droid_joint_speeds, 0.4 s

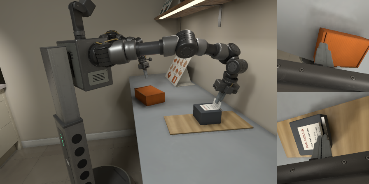R joints 101 49 -147 38 -68 62 -150, 507 -622 115, -4 35 -93, 78 -58 -25, 0. L joints 104 9 -110 87 -59 15 -25, 564 21 152, 4 -23 -97, -28 -94 21, 0. Torso joints 781. Base. Camera -358 -1041 490, 58 75 -31, 77 -63 -8

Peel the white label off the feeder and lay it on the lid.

[0.16, 0.04, 0.03, 0.11, -0.18, -0.10, -0.08, 1.00, 0.00, 0.01, 0.00, 0.02, 0.00, -0.01, 0.01, 1.00, 0.000, 0.000, 0.000, 0.000]
